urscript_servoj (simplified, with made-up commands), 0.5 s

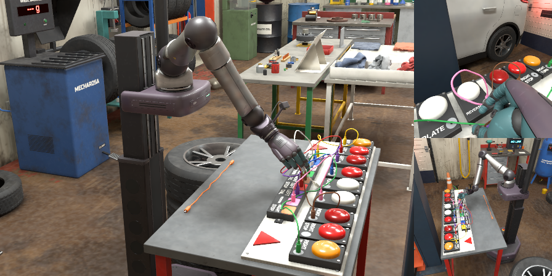R joints 48 68 37 116 10 -47 5, 569 -84 124, 47 37 -80, 64 -76 3, 9, tips 15 30 124, 15 64 125, 6 44 74, -10 40 65, -22 39 58. Torso joints 878. Base. Camera 877 -1640 764, -37 87 -33, 92 38 -2
servoj([0.8459, 1.1791, 0.6521, 2.0235, 0.1711, -0.8176, 0.0859])
rq_move(230)
set_thumb([0.015, 0.030, 0.124])
set_index([0.015, 0.064, 0.125])
set_middle([0.006, 0.044, 0.074])
set_ring([-0.010, 0.040, 0.065])
set_little([-0.022, 0.039, 0.058])
set_torso([0.878])
set_base([0.000, 0.000, 0.0000])

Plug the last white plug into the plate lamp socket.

servoj([1.1281, 1.1338, 0.5985, 2.3140, -0.1067, -0.9148, 0.1359])
rq_move(225)
set_thumb([0.016, 0.028, 0.124])
set_index([0.015, 0.066, 0.126])
set_little([-0.021, 0.039, 0.059])
set_base([0.000, 0.000, 0.0001])
